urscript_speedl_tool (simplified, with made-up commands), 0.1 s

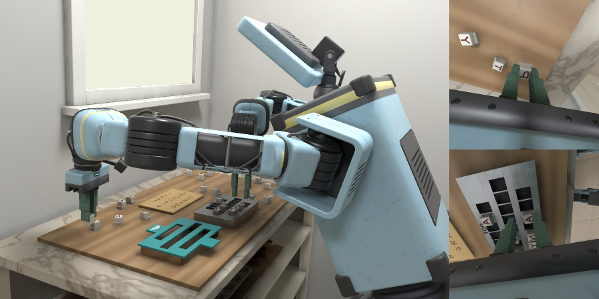R 69 391 1183, 1 100 0, 92 -1 -40, 27. L -318 396 974, 0 100 1, -31 1 -95, 17. Base. Camera 471, 1 21 98, 100 -5 0

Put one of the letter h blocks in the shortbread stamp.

right: speedl(in_tool([0.178, -0.121, -0.011, 0.00, 0.00, -0.46]), a=5)
right: rq_move(192)
left: speedl(in_tool([0.102, -0.177, -0.060, 0.00, 0.00, 1.02]), a=5)
left: rq_move(227)
set_base([0.000, 0.000, 0.00])
